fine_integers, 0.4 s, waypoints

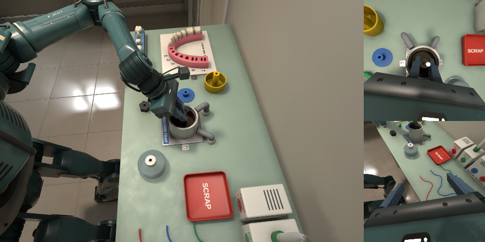R 316 -258 161, 49 63 -60, 87 -41 28, 110. L 513 126 91, 50 -11 -86, -22 -98 -1, 20. Base. Camera 490 -208 609, 3 51 -86, 100 -9 -2
31595,-25770,16105,-21066,-15515,-12502,11000,51301,12605,9129,29626,-3358,8179,2041,0,0,0

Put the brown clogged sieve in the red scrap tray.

31508,-25790,16152,-21061,-15520,-12519,11000,51456,11493,22395,29544,-3485,8346,0,-1,1,1
